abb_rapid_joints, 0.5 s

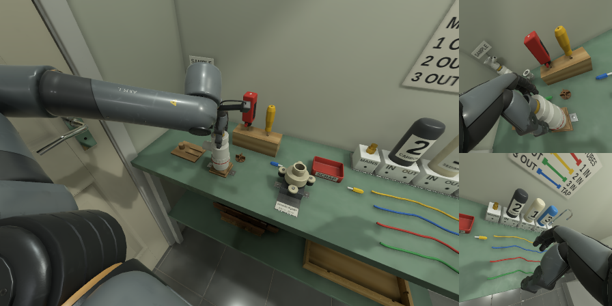R joints 94 100 -67 120 -97 89 -110, 480 -266 233, 0 0 -100, 87 -49 0, 74, tips 17 1 123, 28 92 125, 6 92 124, -13 40 67. L joints 121 102 -119 140 66 -71 88, 506 288 154, -2 0 -100, -91 -41 1, 62, tips 17 -7 124, 27 -86 125, 6 -86 125, -13 -40 66. Torso joints 521. Base. Camera 123 42 483, 66 36 -66, 49 -87 0
T_ROB_R: MoveAbsJ [93.9,99.9,-67.4,119.7,-97.3,88.9,-109.9], vmax, fine, tool0;
T_ROB_R: g_MoveTo 73.8;
T_ROB_R: Set_thumb [16.5,1.4,123.2];
T_ROB_R: Set_index [27.7,91.8,124.6];
T_ROB_R: Set_middle [5.6,91.6,124.4];
T_ROB_R: Set_ring [-13.1,40.3,66.6];
T_ROB_L: MoveAbsJ [120.7,102.4,-118.6,139.8,65.9,-71.0,87.6], vmax, fine, tool0;
T_ROB_L: g_MoveTo 62.3;
T_ROB_L: Set_thumb [17.0,-7.3,123.8];
T_ROB_L: Set_index [27.1,-86.2,124.7];
T_ROB_L: Set_middle [5.6,-86.0,124.5];
T_ROB_L: Set_ring [-13.1,-40.2,66.4];
Set_torso [520.8];
Set_base [0.0,0.0,0.0];

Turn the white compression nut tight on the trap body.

T_ROB_R: MoveAbsJ [93.9,99.9,-67.3,119.8,-97.3,89.0,-109.9], vmax, fine, tool0;
T_ROB_R: g_MoveTo 73.7;
T_ROB_R: Set_thumb [16.7,1.5,123.2];
T_ROB_R: Set_index [27.9,92.0,124.6];
T_ROB_R: Set_middle [5.6,91.0,124.4];
T_ROB_R: Set_ring [-13.2,40.2,66.1];
T_ROB_L: MoveAbsJ [123.9,80.9,-117.8,128.2,86.8,-96.5,137.3], vmax, fine, tool0;
T_ROB_L: g_MoveTo 62.2;
T_ROB_L: Set_thumb [17.0,-7.6,123.8];
T_ROB_L: Set_index [26.9,-86.0,124.7];
T_ROB_L: Set_middle [5.6,-86.2,124.6];
T_ROB_L: Set_ring [-13.3,-40.1,66.5];
